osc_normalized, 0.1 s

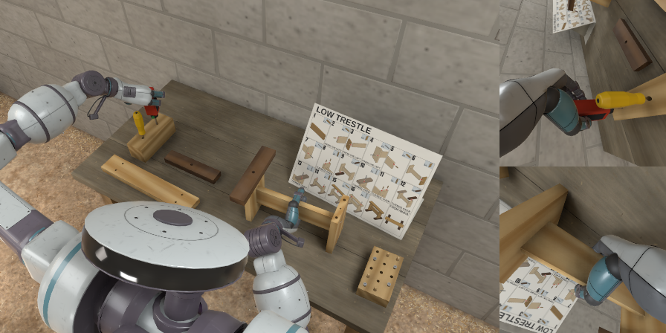R 677 20 98, 98 8 16, 16 2 -99, 25, tips 22 29 150, 30 81 151, 7 66 151. L 730 658 202, 65 28 -71, -39 92 0, 35, tips 22 -29 153, 32 -85 154, 6 -85 154. Base. Camera -73 -300 1222, 53 36 -77, 51 -86 -4

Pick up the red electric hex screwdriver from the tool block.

[0.000, 0.000, 0.000, 0.000, 0.000, 0.000, 0.84, 0.000, 0.000, 0.000, 0.000, 0.000, 0.000, 0.000, 0.000, 0.000, -0.003, -0.003, 0.106, 0.000, 0.000, 0.000, 0.66, 0.000, 0.000, 0.000, 0.000, 0.000, 0.000, 0.000, 0.000, 0.000, 0.000, 0.000, 0.000]
